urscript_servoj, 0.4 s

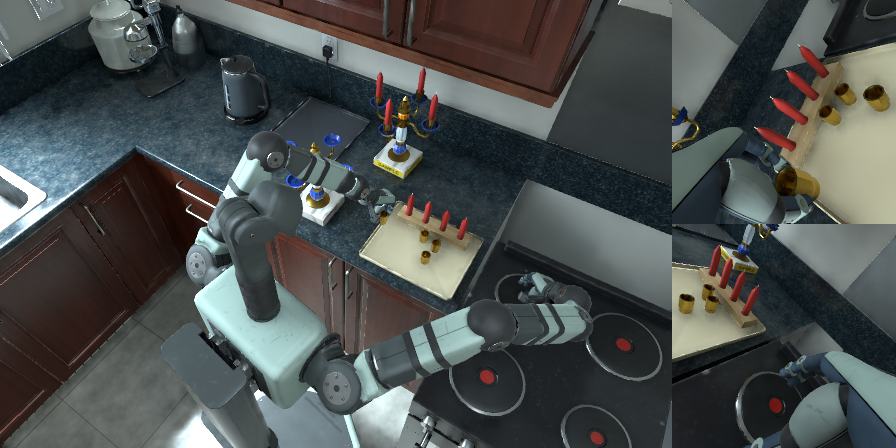R joints 130 29 -21 65 -51 -38 -16, 581 -365 150, -12 23 -97, 90 44 0, 74, tips 12 -4 104, 20 83 105, 5 83 105, -8 34 55. L joints 142 1 22 103 15 -2 -6, 565 80 127, 0 1 -100, -98 21 0, 14, tips 13 -19 105, 13 -55 105, 5 -37 54, -8 -35 48. Torso joints 767. Base. Camera -175 -429 1212, 45 43 -78, 68 -74 -1
servoj([2.2705, 0.5016, -0.3691, 1.1395, -0.8890, -0.6578, -0.2825]) # right
rq_move(20) # right
set_thumb([0.012, -0.004, 0.104]) # right
set_index([0.020, 0.083, 0.105]) # right
set_middle([0.005, 0.083, 0.105]) # right
set_ring([-0.008, 0.034, 0.055]) # right
servoj([2.4722, 0.0179, 0.3914, 1.7984, 0.2597, -0.0419, -0.1001]) # left
rq_move(210) # left
set_thumb([0.013, -0.019, 0.105]) # left
set_index([0.013, -0.055, 0.105]) # left
set_middle([0.005, -0.037, 0.054]) # left
set_ring([-0.008, -0.035, 0.048]) # left
set_torso([0.767])
set_base([0.000, 0.000, 0.0000])

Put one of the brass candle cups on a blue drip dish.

set_thumb([0.012, -0.005, 0.105]) # right
set_index([0.020, 0.082, 0.105]) # right
servoj([2.5330, 0.0734, 0.3132, 1.6539, 0.3564, -0.2337, -0.0248]) # left
rq_move(255) # left
set_thumb([0.014, -0.030, 0.102]) # left
set_index([0.014, -0.044, 0.102]) # left
set_middle([0.005, -0.038, 0.053]) # left
set_base([0.000, 0.000, 0.0001])
